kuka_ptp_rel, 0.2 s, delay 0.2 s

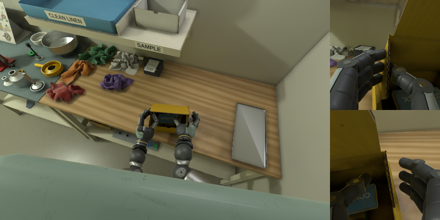R joints -1 11 -61 90 59 -18 103, 516 -48 139, 94 -4 -33, -5 -100 -3, 44, tips 0 -32 145, 23 30 146, 0 30 147, -23 31 146. L joints -3 20 -59 73 61 21 126, 506 142 140, 99 -10 14, -10 -99 2, 0, tips 0 8 144, 23 -6 145, 0 -7 146, -23 -9 145. Torso joints 927. Base. Head 8 59. Camera 120 11 838, 51 8 -86, 15 -99 0

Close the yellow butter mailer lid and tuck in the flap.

R: PTP_REL {A1 -1.26, A2 4.21, A3 -1.63, A4 5.82, A5 1.22, A6 -0.94, A7 -4.19}
R: GRIP(44.8)
L: GRIP(0.4)
